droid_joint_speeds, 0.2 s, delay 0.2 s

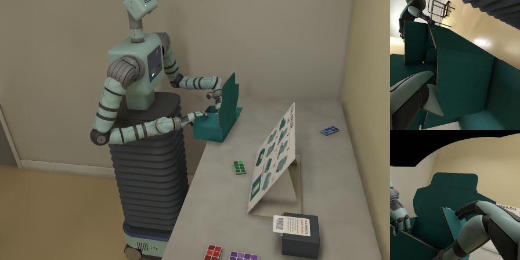R joints -25 21 -35 126 -31 -5 66, 295 -50 98, 52 66 -54, 74 -3 67, 81, tips 13 -11 103, 17 87 104, 3 88 105. L joints 4 27 -19 113 72 -74 -57, 389 144 18, 51 -3 -86, 3 100 -1, 0, tips 10 -35 103, 20 -44 104, 4 -45 104. Torso joints 347. Base. Camera 687 -1552 922, -24 84 -49, 97 23 -7

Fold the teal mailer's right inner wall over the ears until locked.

[0.54, 0.32, -0.43, 0.30, 0.73, -1.53, 0.20, 0.00, 0.001, 0.003, -0.005, -0.002, -0.014, 0.005, 0.000, 0.007, 0.003, 0.00, 0.00, 0.00, 0.01, 0.00, 0.00, 0.00, 1.00, 0.000, 0.000, 0.000, 0.000, 0.000, 0.000, 0.000, 0.000, 0.000, -0.001, 0.000, 0.000, 0.00]
